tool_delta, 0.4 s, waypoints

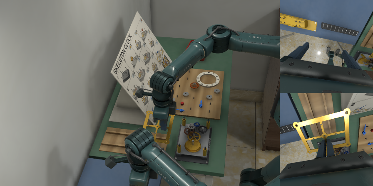R 19 1030 934, 1 100 0, 21 0 98, 5. L -51 967 634, 0 100 0, 22 0 97, 110. Base. Camera 1139, -4 68 73, 100 7 0

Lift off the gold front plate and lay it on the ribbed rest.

R528494566500501500495 L500500500 B500500500
